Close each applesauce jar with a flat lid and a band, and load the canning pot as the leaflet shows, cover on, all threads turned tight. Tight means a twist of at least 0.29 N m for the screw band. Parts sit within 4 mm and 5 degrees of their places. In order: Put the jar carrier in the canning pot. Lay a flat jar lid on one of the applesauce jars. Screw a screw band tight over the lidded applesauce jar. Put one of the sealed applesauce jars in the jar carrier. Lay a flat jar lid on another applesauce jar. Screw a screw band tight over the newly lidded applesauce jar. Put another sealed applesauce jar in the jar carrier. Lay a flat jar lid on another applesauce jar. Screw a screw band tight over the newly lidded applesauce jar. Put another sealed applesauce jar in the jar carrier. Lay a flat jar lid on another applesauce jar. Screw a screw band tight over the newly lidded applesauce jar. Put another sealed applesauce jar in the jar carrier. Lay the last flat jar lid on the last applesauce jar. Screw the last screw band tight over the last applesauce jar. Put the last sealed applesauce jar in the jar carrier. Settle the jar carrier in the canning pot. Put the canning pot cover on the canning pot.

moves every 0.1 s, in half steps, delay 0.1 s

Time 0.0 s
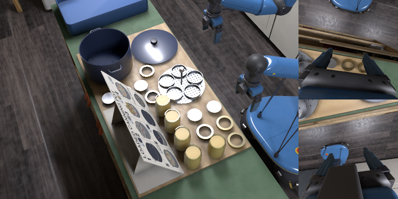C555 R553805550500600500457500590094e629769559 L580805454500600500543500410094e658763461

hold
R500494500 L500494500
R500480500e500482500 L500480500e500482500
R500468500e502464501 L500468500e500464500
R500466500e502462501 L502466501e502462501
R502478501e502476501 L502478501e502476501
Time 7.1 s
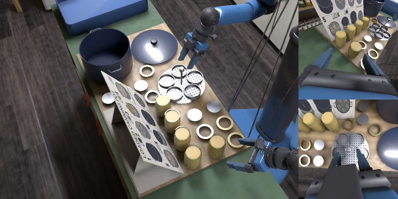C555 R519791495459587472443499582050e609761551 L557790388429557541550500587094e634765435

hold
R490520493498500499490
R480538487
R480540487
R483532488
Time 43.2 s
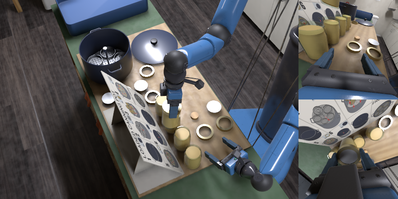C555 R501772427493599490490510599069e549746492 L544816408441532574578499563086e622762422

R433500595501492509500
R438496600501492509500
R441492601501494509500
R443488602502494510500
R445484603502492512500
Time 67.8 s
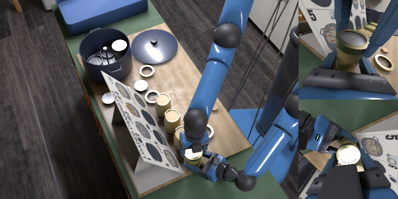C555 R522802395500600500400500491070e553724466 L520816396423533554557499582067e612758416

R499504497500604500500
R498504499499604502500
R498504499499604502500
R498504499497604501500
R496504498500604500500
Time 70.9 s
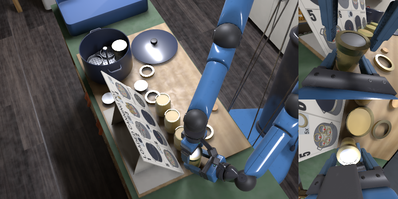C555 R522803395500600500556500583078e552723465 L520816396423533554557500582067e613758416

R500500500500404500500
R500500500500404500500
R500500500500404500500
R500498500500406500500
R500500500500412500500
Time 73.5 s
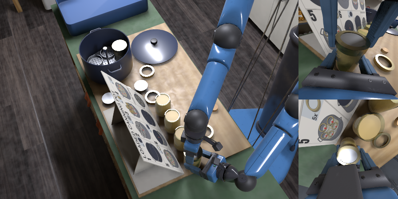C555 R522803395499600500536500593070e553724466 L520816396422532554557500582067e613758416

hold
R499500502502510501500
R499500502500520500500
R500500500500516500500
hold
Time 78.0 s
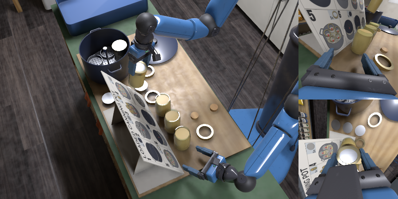C555 R469771476480598493568519570070e542752513 L520816396423533555558500581087e612758415

R411464571492520494500
R418462574494516498500
R439468587501510503500
R462476599508506506500
R483488591510506507500
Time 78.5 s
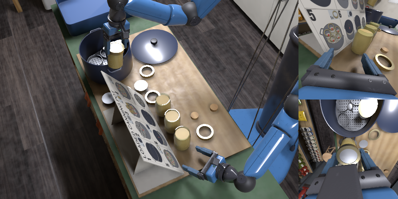C555 R446764497483598492580519557070e525743521 L519816396423533555558500581087e612758415

R495498567507508503500
R502502536
R502498510 L500500500
hold
R501496498501500503500
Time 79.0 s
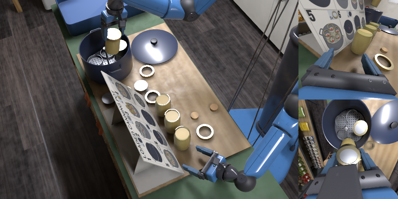C555 R443763513480598498582518554070e524743526 L520816397423533555558500581087e612758415

hold
hold
hold
hold
R501496498
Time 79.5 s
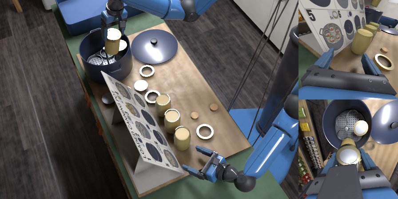C555 R443763513480598498582518554070e525743526 L520816397423533555558500581087e612758415

L503498499
hold
hold
hold
R496514500501500487500
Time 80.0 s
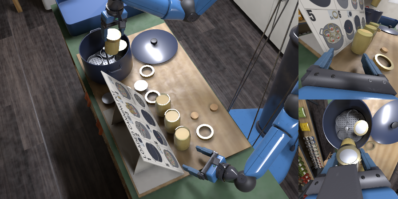C555 R443763512480598498582518554070e525743526 L520816396423533555558500581087e612758415

R490532502502502475500 L502500501
R488544502503502473500
R489552500502500479500
R494558499502500490500
R500558500501500498500
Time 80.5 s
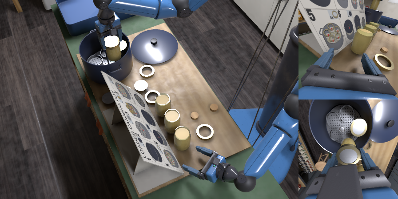C555 R440775513499600501584500554070e517736525 L520816397423533555558500581087e612758415

R504558500500500500500
R504558500
R502554501 L502498501
R502544501
R502522501
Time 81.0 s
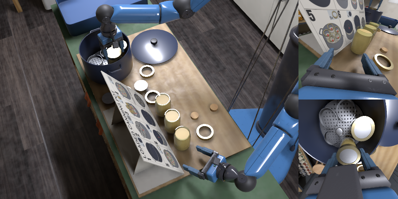C555 R440792513500600501584500554070e519738525 L520816397423533555558500581087e612758415

hold
hold
hold
hold
hold
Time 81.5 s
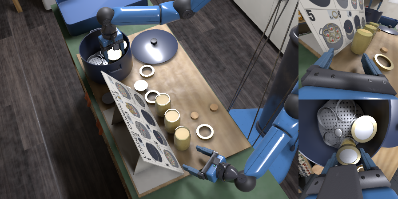C555 R440794513500600501584500554070e519739525 L520816397423533555558500581087e612758415

R500498500
R498502499
R498510499
R500516500
R500518500
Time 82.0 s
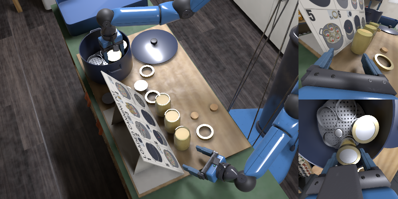C555 R440796513500600501584500554070e519738525 L520816397423533555558500581087e612758415

R500518500
R500518500
R503512499
hold
hold
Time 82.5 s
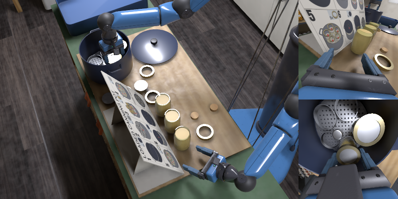C555 R440801512500600501584500554070e519738525 L520816397423533555558500581087e612758415

R500496500
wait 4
R502498501500500500510
R502498501500500500506
hold
hold
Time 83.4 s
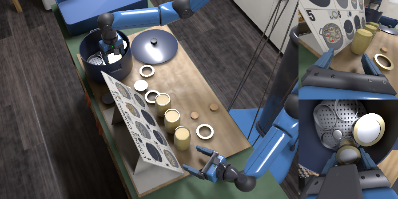C555 R440801512500600501584500554070e519738525 L520816397423533555558500581087e612758415

hold
hold
R500494500 L502496505500502500500
R502472501 L511482531500514500500
R505448498500498500500 L513472556500524500500
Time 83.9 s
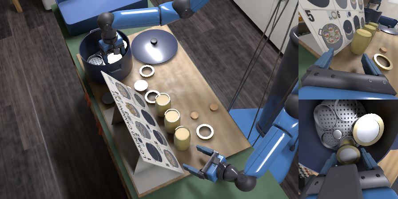C555 R440799512500600501584500554076e519738525 L520815398425533557560500580087e612758416

R515440491500490500500 L502478557500524500500
R526446481500482500500 L491492546502516501500
R543464462499476497500 L490498524501508503500
R557482444497472497500
R565504439497470497500
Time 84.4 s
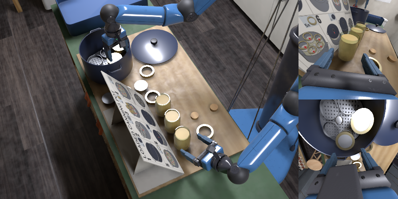C555 R447786506500600500575500566076e523741524 L520812409434532568572500570087e612759419

R568526442496468498500
R565550456498468499500
R558570471500470500500
R549582477502474501500
R541584481502476501500 L499500502
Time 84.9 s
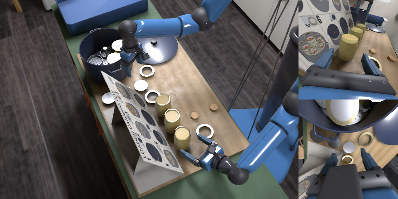C555 R464799494501600499553501585076e537751520 L520812409434532568572500570087e611758418

R525572482502482501500
R510552487500492500500
R503526493
hold
hold
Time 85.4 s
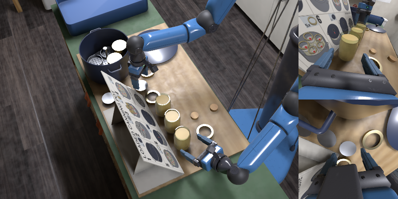C555 R469813490501600500543500590076e543755520 L520812409434532568572500570087e611758418

R499502502500498500495 L498500504
R499518502 L481508518501498498500
R497534501 L464514533
R497538501499500502500 L460518537
R498532499 L464516533
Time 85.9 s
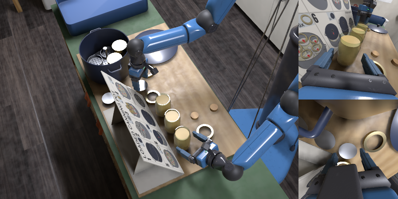C555 R469818491501600500542500591071e543754520 L515814414433532567571500570087e609758419

R500518500 L481508520
L495502507
hold
hold
hold
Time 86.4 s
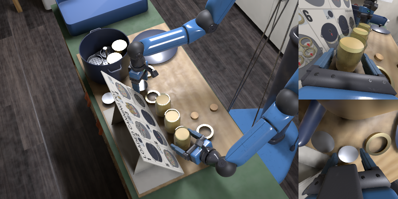C555 R469822491500600500542500591071e543754520 L511816418433532567571500570087e605756419

hold
hold
R500502500 L498500499
hold
L500498500
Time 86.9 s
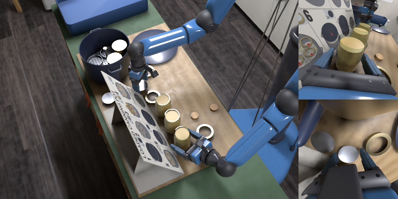C555 R469822491500600500542500591071e543754520 L511816417433532567571499570087e605756419

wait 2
R499500502500500500487 L500500500500500500460
L500500500500500500460
L500498500500500500460
hold
R503498499 L500500500500500500460
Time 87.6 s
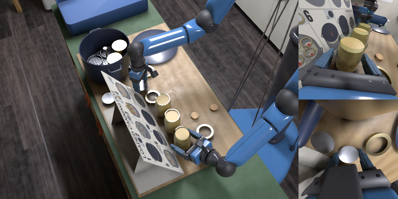C555 R468822491500600500542500591062e543754520 L511816417433532567571499570080e605756419

L500500500500498500460
R500500500500500500495 L500500500500498500490
L500500500500500500490
R507486499503496499500 L500500500500500500490
R519460497506490496500
